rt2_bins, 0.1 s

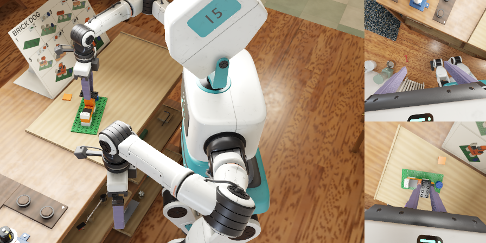R 458 -288 111, 0 0 -100, -19 -98 0, 31. L 337 283 268, 0 0 -100, 0 -100 0, 128. Base. Camera 300 973 1338, -10 -67 -74, -99 8 7

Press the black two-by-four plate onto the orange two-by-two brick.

0 128 128 128 128 128 128 164 128 128 128 128 128 128 0 128 128 128
